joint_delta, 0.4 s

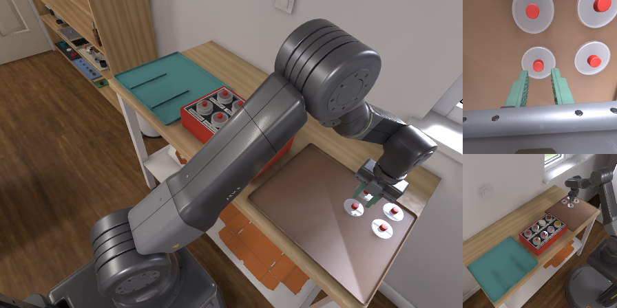R joints 18 53 65 0 61 -18, 622 -245 67, 0 0 -100, 0 -100 0, 30. Torso joints 492. Base. Camera 58 -218 689, 48 42 -77, 72 -69 7

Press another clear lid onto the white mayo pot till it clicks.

R500522505500473500500 B500500500
